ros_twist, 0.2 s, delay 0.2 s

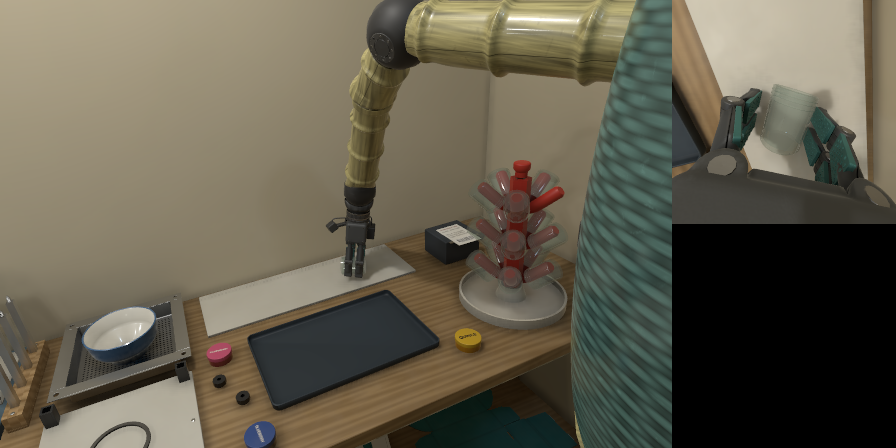R 878 -297 39, 10 8 -99, 65 -76 0, 66. Camera 72 430 673, 70 -58 -42, -67 -74 -9

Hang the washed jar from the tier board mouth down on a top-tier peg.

twist: {linear: {x: -0.013, y: -0.008, z: -0.003}, angular: {x: 0.42, y: -0.49, z: 0.00}}
gripper: {position: 0.066}
